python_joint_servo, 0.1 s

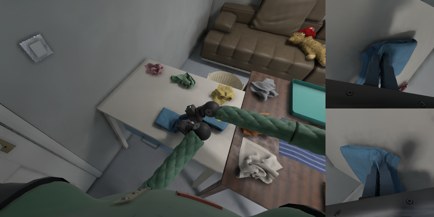R joints 45 48 -81 107 -105 35 72, 634 -67 793, 12 69 -71, -35 -64 -68, 3. L joints -1 -6 -41 105 -51 -105 3, 555 -34 794, 41 56 -72, 23 70 67, 5. Torso joints 812. Base. Head 6 53. Camera 133 2 1562, 59 6 -80, 10 -100 0
right.servo_j([0.793, 0.830, -1.422, 1.874, -1.829, 0.604, 1.262])
right.gripper.move(0.003)
left.servo_j([-0.016, -0.101, -0.713, 1.837, -0.890, -1.825, 0.047])
left.gripper.move(0.005)
torso.move(0.812)
base.move(0.000, 0.000, 0.000)
head.move(0.099, 0.929)

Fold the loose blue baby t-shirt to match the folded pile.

right.servo_j([0.793, 0.831, -1.421, 1.875, -1.826, 0.604, 1.260])
right.gripper.move(0.015)
left.servo_j([-0.015, -0.101, -0.716, 1.833, -0.897, -1.829, 0.044])
left.gripper.move(0.016)
